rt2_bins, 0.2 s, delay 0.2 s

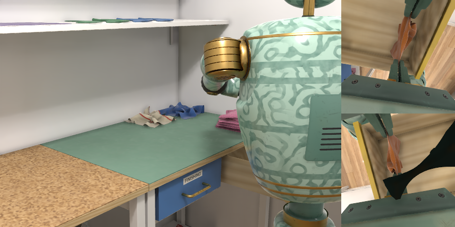R 384 -183 812, -19 20 -96, 76 66 -1, 2. L 307 -96 813, -2 -1 -100, -76 -65 3, 4. Base. Camera -1020 561 1312, 96 -15 -24, -16 -99 0

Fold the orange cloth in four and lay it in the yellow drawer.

0 122 122 131 126 133 128 255 123 123 131 127 131 128 240 128 128 128
